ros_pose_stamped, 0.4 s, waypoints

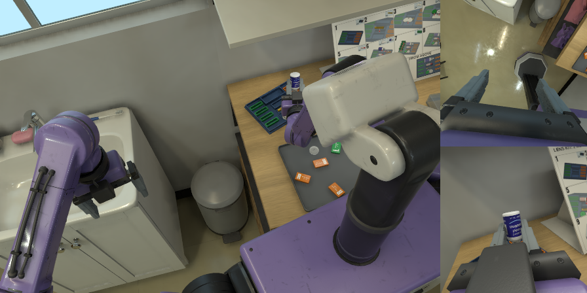R 661 -256 928, 89 -45 -3, -45 -89 0, 31. L 340 341 1205, 0 0 -100, 0 -100 0, 94. Base. Camera -71 197 1827, 56 -12 -82, -39 -91 -14
right_pose: {position: {x: 0.6605, y: -0.2559, z: 0.9281}, orientation: {x: 0.699, y: -0.166, z: 0.677, w: 0.161}}
right_gripper: {position: 0.0306}
left_pose: {position: {x: 0.3396, y: 0.3406, z: 1.2046}, orientation: {x: 1.000, y: 0.000, z: 0.000, w: 0.001}}
left_gripper: {position: 0.0940}
base: {forward: 0.0000, left: 0.0000, turn_left: 0.000}

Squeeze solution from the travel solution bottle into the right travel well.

right_pose: {position: {x: 0.6604, y: -0.2560, z: 0.9285}, orientation: {x: 0.698, y: -0.166, z: 0.677, w: 0.161}}
right_gripper: {position: 0.0010}
left_pose: {position: {x: 0.3396, y: 0.3405, z: 1.2047}, orientation: {x: 1.000, y: 0.000, z: 0.000, w: 0.001}}
